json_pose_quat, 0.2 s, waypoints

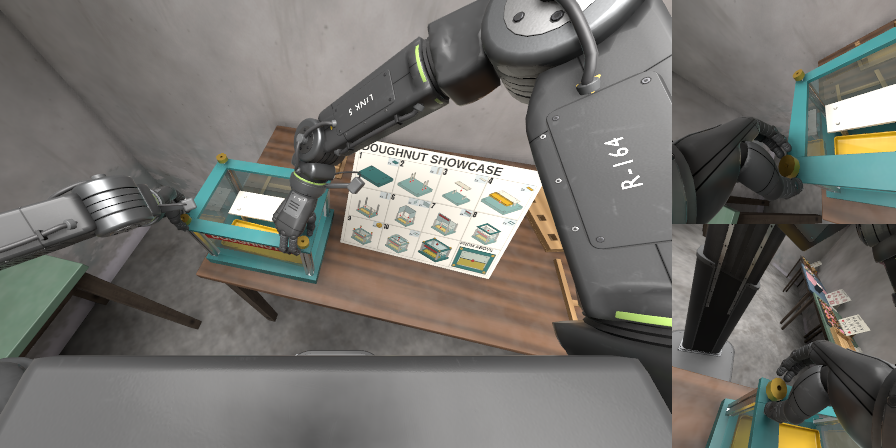R 362 71 211, 0 0 -100, -82 57 0, 35, tips 13 15 105, 20 63 105, 6 63 105, -8 34 55, -18 33 50. L 417 332 209, 0 0 -100, -92 -39 0, 34, tips 12 -16 105, 20 -62 105, 6 -62 105, -9 -34 55, -18 -33 50. Base. Head 0 58. Camera 122 2 667, 52 0 -85, 0 -100 0
{"right": {"position": [0.362, 0.071, 0.211], "rotation": [0.000, -0.463, 0.886, 0.001], "gripper": 0.035, "thumb": [0.013, 0.015, 0.105], "index": [0.020, 0.063, 0.105], "middle": [0.006, 0.063, 0.105], "ring": [-0.008, 0.034, 0.055], "little": [-0.018, 0.033, 0.050]}, "left": {"position": [0.417, 0.332, 0.209], "rotation": [0.001, -0.833, 0.553, 0.002], "gripper": 0.034, "thumb": [0.012, -0.016, 0.105], "index": [0.020, -0.062, 0.105], "middle": [0.006, -0.062, 0.105], "ring": [-0.009, -0.034, 0.055], "little": [-0.018, -0.033, 0.050]}, "base": [0.000, 0.000, 0.000], "head": [0.000, 1.018]}

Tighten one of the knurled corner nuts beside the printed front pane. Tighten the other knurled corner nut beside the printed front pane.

{"right": {"position": [0.362, 0.071, 0.210], "rotation": [-0.001, -0.455, 0.890, 0.001], "gripper": 0.032, "thumb": [0.013, 0.018, 0.105], "index": [0.020, 0.061, 0.105], "middle": [0.006, 0.061, 0.105], "ring": [-0.009, 0.034, 0.055], "little": [-0.017, 0.033, 0.049]}, "left": {"position": [0.416, 0.334, 0.209], "rotation": [0.000, -0.828, 0.560, 0.002], "gripper": 0.031, "thumb": [0.013, -0.019, 0.105], "index": [0.020, -0.060, 0.105], "middle": [0.006, -0.060, 0.105]}}
